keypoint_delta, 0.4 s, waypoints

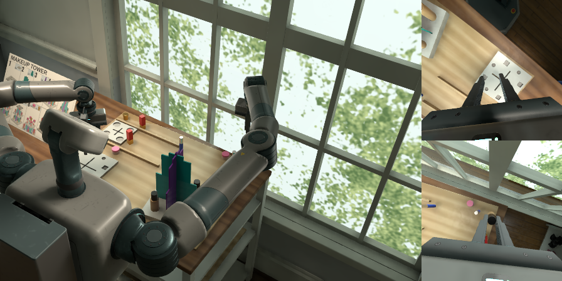R 216 1175 1450, 7 98 17, 93 -1 -36, 22. L -395 1234 1398, 3 99 -10, -97 0 -25, 44. Base. Camera 1372, 3 64 77, 100 -5 0

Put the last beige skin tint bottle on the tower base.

R428484343486500487480501515 L500500500 B500500500
